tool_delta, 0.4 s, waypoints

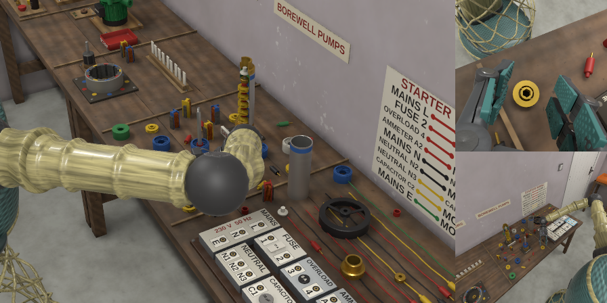R -102 1183 1430, -60 79 14, 23 1 97, 52. Base. Camera 1248, 0 59 80, 100 1 0

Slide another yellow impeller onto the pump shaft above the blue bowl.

R494501535501500498500 B500500500
